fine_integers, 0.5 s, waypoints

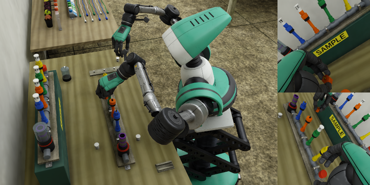R 455 -145 234, -1 5 -100, 49 87 4, 36, tips 15 21 125, 24 72 125, 6 72 125, -10 40 66, -22 39 60. L 500 158 207, 17 -1 -99, -93 -35 -16, 11, tips 15 -33 124, 24 -60 126, 6 -59 125, -10 -43 56, -22 -42 51. Base. Camera 285 1020 1001, 6 -74 -67, -100 -7 -1
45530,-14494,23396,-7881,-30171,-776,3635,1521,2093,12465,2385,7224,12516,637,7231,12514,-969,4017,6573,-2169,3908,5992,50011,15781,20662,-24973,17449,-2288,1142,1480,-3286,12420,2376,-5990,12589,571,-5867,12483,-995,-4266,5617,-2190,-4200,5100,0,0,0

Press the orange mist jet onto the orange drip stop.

45613,-14416,23339,-7840,-30186,-760,3681,1525,2059,12411,2361,7314,12564,635,7225,12513,-979,4014,6485,-2152,3909,6004,47797,13209,20462,-23493,19500,-2351,39,1779,-5019,11828,2157,-4861,12185,559,-5216,12180,-1044,-4122,5658,-2138,-4163,5099,-1,1,-2
